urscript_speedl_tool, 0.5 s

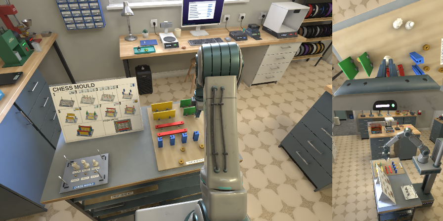R 171 650 617, 0 100 0, 0 0 -100, 7. Base. Camera 747, 0 71 71, 100 0 0

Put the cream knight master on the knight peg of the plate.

speedl(in_tool([-0.192, 0.099, -0.045, -0.01, 0.00, -1.19]), a=5)
rq_move(255)
set_base([0.000, 0.000, 0.000])
